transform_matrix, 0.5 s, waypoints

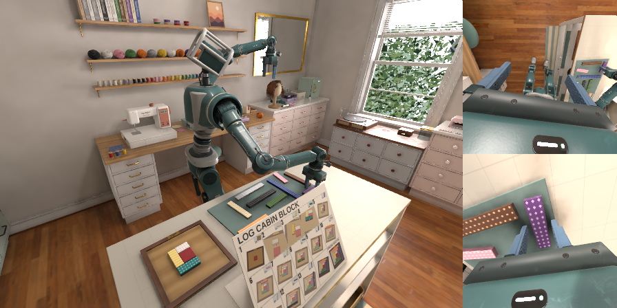R 428 -494 880, -1 0 -100, 20 -98 0, 45. L 513 117 1385, 0 0 -100, 0 -100 0, 110. Base. Camera -339 -1169 1555, 36 82 -45, 91 -41 0
right matrix: 0.980 0.199 -0.006 0.428 0.199 -0.980 0.001 -0.494 -0.006 -0.002 -1.000 0.880; gripper: 0.045
left matrix: 1.000 0.000 0.001 0.513 0.000 -1.000 0.000 0.117 0.001 0.000 -1.000 1.385; gripper: 0.110
base: 0.000 0.000 0.000

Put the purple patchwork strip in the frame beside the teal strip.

right matrix: 0.980 0.198 -0.006 0.428 0.198 -0.980 0.001 -0.494 -0.005 -0.002 -1.000 0.884; gripper: 0.023
